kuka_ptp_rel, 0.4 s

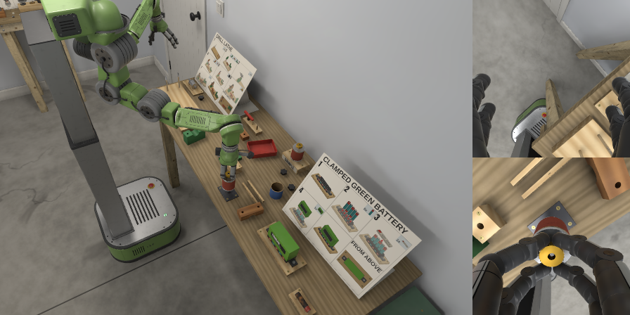R joints 53 -16 86 30 44 -125 117, 341 -542 126, 0 0 -100, -60 -80 0, 2, tips 19 -9 146, 18 9 146, -18 9 146, -18 -8 146. L joints 33 -17 70 68 127 139 -130, 450 434 187, 17 11 -98, 72 -70 5, 126, tips 18 74 147, 18 -74 147, -18 -74 147, -18 74 147. Torso joints 819. Base. Camera -77 -1250 1113, 36 57 -74, 87 -49 4

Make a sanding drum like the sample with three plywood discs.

R: PTP_REL {A1 -0.13, A2 0.09, A3 0.93, A4 -0.86, A5 0.08, A6 -0.37, A7 33.33}
R: GRIP(7.3)
R: SET_thumb({thumb_x -0.8, thumb_y -3.8, thumb_z -0.1})
R: SET_index({index_x 0.0, index_y 3.7, index_z -0.1})
R: SET_middle({middle_x 0.0, middle_y 4.9, middle_z 0.2})
R: SET_ring({ring_x 0.0, ring_y -4.4, ring_z -0.3})
L: PTP_REL {A1 0.00, A2 -0.27, A3 1.12, A4 -0.74, A5 -0.15, A6 0.21, A7 -0.15}
SET_torso({t1 -3.1})
